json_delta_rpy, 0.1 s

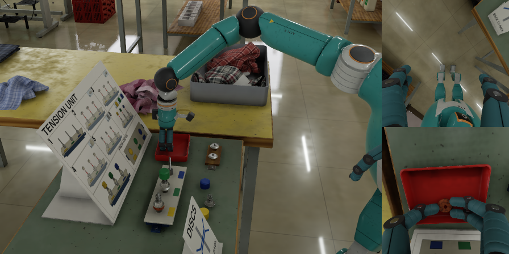R 416 -624 13, 0 -1 -100, 69 72 -1, 17, tips 0 -19 129, 12 15 130, -12 15 130. L 435 63 284, 0 0 -100, 0 -100 0, 126, tips 0 75 145, 12 -74 147, -12 -74 147. Camera 1033 243 734, -54 -66 -52, -77 63 0

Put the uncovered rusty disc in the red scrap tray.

{"right": {"position": {"x": -0.2, "y": -0.1, "z": -0.7}, "grip": 0.02}}
